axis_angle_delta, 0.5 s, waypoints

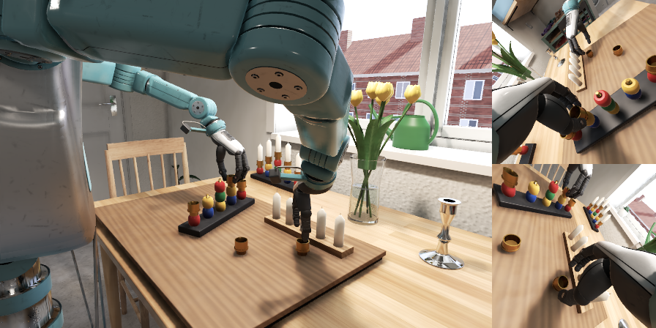R 511 -276 84, 0 0 -100, 64 76 0, 52, tips 15 13 124, 24 80 125, 7 81 125. L 539 32 126, 0 1 -100, -41 91 1, 22, tips 16 -29 124, 24 -65 125, 6 -66 125. Base. Camera 19 -706 374, 60 77 -23, 79 -62 0

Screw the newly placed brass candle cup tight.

right position: 0.0 0.0 0.0; gripper: 5.2; thumb: 0.0 0.0 0.0; index: 0.0 -0.1 0.0; middle: 0.0 0.0 0.0
left position: 0.2 0.0 0.0; rotation: -0.01 0.00 -1.00 41.9; gripper: 0.6; thumb: -0.3 -0.9 -0.2; index: -0.1 0.4 -0.1; middle: 0.0 0.4 -0.1
